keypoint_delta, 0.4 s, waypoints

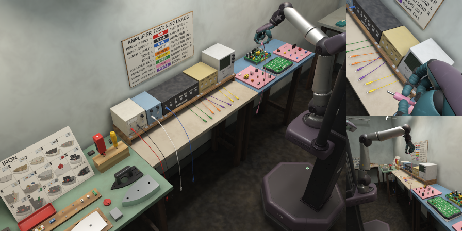R 476 934 1698, -1 97 -23, -94 7 34, 0, tips 17 35 106, 19 55 108, 7 45 64, -10 43 57, -22 41 52. Base. Camera 2113, -4 65 76, 100 6 0

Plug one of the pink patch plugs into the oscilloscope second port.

R522393461474498490474498509t500504498i501496497m500499501r500500501l500501500 B500501500
